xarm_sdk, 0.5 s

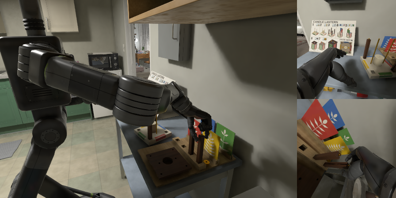R 526 -351 154, -3 -42 -91, 100 -6 0, 19, tips 15 23 124, 15 71 126, 6 44 74, -10 40 66, -21 39 60. L 339 154 111, 46 -52 -71, -88 -39 -29, 96, tips 15 12 123, 21 -106 124, 4 -106 125, -13 -107 122, -28 -104 102. Base. Camera 94 -794 540, 38 86 -35, 91 -42 -2
right.set_servo_cartesian([526.2, -351.0, 154.4, -179.9, 25.0, 86.6])
right.set_gripper_position(166)
right.move_thumb(15.2, 23.4, 124.1)
right.move_index(15.2, 70.6, 125.7)
right.move_middle(6.4, 43.7, 74.4)
right.move_ring(-9.5, 39.8, 65.6)
right.move_little(-21.4, 39.1, 59.5)
left.set_servo_cartesian([339.1, 154.1, 111.3, -158.2, -39.7, -80.5])
left.set_gripper_position(850)
left.move_thumb(15.0, 12.0, 123.1)
left.move_index(21.1, -105.6, 124.2)
left.move_middle(4.0, -106.2, 125.3)
left.move_ring(-12.6, -106.9, 121.5)
left.move_little(-28.1, -104.4, 102.2)
base.move(0.0, 0.0, 0.0)

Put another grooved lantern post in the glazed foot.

right.set_servo_cartesian([526.5, -350.9, 154.7, -179.9, 24.9, 86.6])
right.set_gripper_position(57)
right.move_thumb(14.8, 30.6, 124.1)
right.move_index(15.8, 58.9, 125.8)
right.move_middle(6.4, 43.4, 74.1)
right.move_ring(-9.6, 40.3, 65.1)
right.move_little(-21.2, 39.1, 59.3)
left.set_servo_cartesian([339.1, 154.1, 111.2, -158.3, -39.8, -80.4])
base.move(0.1, 0.2, 0.0)
